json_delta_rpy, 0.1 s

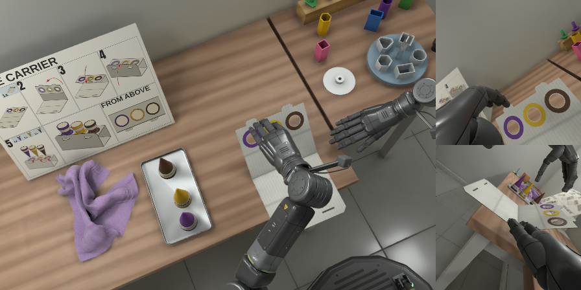R 508 -100 816, 3 26 -97, 9 96 26, 30, tips 56 104 74, 27 144 96, 5 153 102, -18 145 98, -39 118 91. L 547 161 975, 35 -1 -94, -94 -1 -35, 88, tips 15 1 124, 21 -94 125, 4 -109 125, -14 -115 119, -31 -110 98. Base. Camera 191 401 2067, 36 -9 -93, -41 -91 -7

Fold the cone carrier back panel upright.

{"right": {"position": {"x": -5.8, "y": -1.0, "z": -0.5}, "rotation": {"roll": -0.2, "pitch": 0.3, "yaw": 0.6}}, "left": {"position": {"x": 10.7, "y": 0.3, "z": 0.6}}}
